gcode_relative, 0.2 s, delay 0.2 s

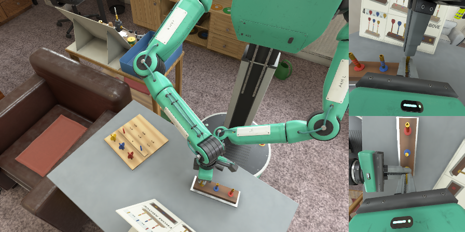R 594 -65 106, 1 2 -100, 97 22 1, 6. L 594 -68 59, 96 -9 -27, -10 -99 -1, 8. Base. Camera 992 -23 1012, -55 -23 -80, -39 92 0

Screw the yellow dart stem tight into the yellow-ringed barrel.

T1 G91 G1 X0.8 Y-0.3 Z0.1 A0.6 B0.1 C-23.7 S0.0
T2 G91 G1 X0.0 Y0.0 Z0.0 A0.0 B0.0 C0.0 S0.4
